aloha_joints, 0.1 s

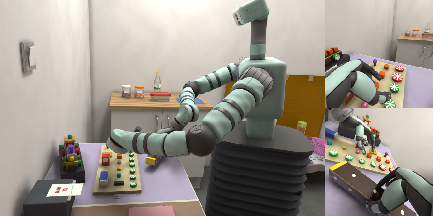R joints 75 1 -84 87 58 -104 151, 391 181 47, 3 25 -97, 99 -13 0, 24, tips 13 13 105, 13 61 105, 6 38 53. L joints 35 58 -36 76 136 -57 -2, 519 262 58, -23 -67 -71, -93 36 -3, 20, tips 13 -17 104, 13 -62 105, 5 -37 63. Torso joints 260. Base. Camera 145 1145 517, 24 -93 -27, -96 -26 5
[0.607, 1.010, -0.634, 1.329, 2.366, -0.991, -0.036, 0.25, 0.013, -0.017, 0.104, 0.013, -0.062, 0.105, 0.005, -0.037, 0.063, 1.311, 0.011, -1.473, 1.526, 1.015, -1.808, 2.642, 0.29, 0.013, 0.013, 0.105, 0.013, 0.061, 0.105, 0.006, 0.038, 0.053, 0.260, 0.000, 0.000, 0.000]

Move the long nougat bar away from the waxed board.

[0.606, 1.011, -0.633, 1.329, 2.368, -0.992, -0.037, 0.25, 0.013, -0.017, 0.104, 0.013, -0.063, 0.105, 0.005, -0.037, 0.063, 1.293, 0.080, -1.489, 1.589, 0.999, -1.794, 2.641, 0.11, 0.014, 0.023, 0.104, 0.014, 0.052, 0.103, 0.006, 0.038, 0.052, 0.260, 0.000, 0.000, 0.000]
